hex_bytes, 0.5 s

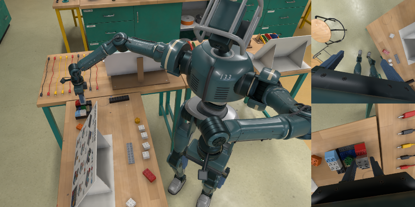R -437 980 1066, -1 100 0, -22 0 98, 41. L 153 673 384, 0 100 0, -84 0 55, 110. Base. Camera 1044, 1 69 72, 100 -1 0

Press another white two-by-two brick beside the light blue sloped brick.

61F7A56808027FF69DA18800800800800800800000800800800
